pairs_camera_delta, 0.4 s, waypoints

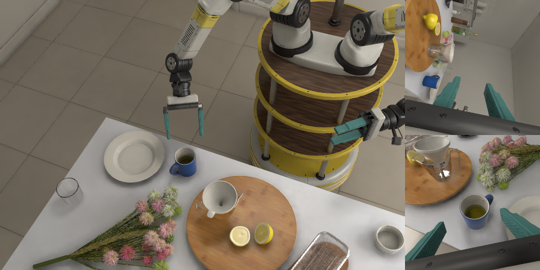R -64 -3 1585, 8 98 20, -99 10 -10, 110. L 428 1 1370, -95 29 -14, -6 -57 -82, 50. Camera 1437, -6 -57 -82

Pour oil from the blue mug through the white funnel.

R: position x=-1 y=+14 z=+24 rotation rx=-1.5 ry=+8.7 rz=+3.6 | L: position x=+0 y=+0 z=+0
